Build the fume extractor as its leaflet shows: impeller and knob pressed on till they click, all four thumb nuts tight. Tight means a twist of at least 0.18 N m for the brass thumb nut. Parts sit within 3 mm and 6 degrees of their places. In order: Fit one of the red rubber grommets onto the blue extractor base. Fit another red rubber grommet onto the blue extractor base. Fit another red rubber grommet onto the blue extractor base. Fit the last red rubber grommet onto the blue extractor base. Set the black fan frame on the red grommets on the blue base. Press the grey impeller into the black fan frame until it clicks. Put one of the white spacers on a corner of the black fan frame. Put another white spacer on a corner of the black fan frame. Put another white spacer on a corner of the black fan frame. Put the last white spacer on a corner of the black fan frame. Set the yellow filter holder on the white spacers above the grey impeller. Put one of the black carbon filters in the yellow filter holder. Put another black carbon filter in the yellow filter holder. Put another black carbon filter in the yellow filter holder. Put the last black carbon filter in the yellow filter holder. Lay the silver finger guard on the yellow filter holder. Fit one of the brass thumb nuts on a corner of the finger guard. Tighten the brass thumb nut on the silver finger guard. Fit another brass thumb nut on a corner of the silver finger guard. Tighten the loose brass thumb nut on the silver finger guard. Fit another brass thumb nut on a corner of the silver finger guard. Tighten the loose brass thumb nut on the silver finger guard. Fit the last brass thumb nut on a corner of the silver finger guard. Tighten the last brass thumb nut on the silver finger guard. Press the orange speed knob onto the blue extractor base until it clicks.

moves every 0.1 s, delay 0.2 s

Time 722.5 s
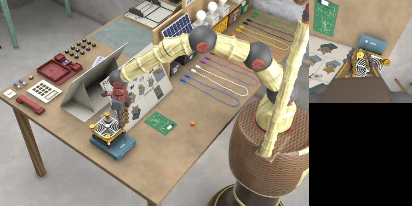C545 R463846569500600500471500404023e551718562

hold
hold
R502498500500504500500
R502498500500523500500
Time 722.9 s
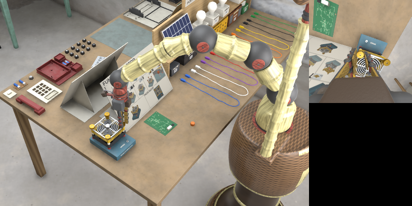C545 R463846569500600500471500404023e552718562

R502498500500544500500
R502498500500554500500
R502498500500555500500
R502498500500555500500
